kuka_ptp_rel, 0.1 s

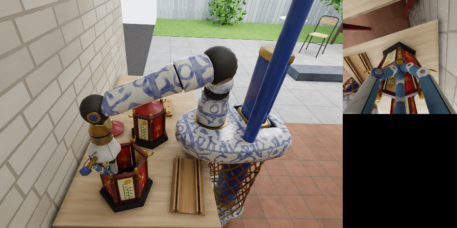R joints -69 50 -61 89 45 68 55, 499 261 226, 1 -1 -100, 57 -82 2, 0, tips 0 -6 147, 7 5 147, -6 5 147. Torso joints 592. Base. Camera 387 682 765, -16 -79 -60, -99 16 4

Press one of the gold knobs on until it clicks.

PTP_REL {A1 0.16, A2 0.31, A3 0.34, A4 0.13, A5 0.24, A6 -0.43, A7 -0.12}
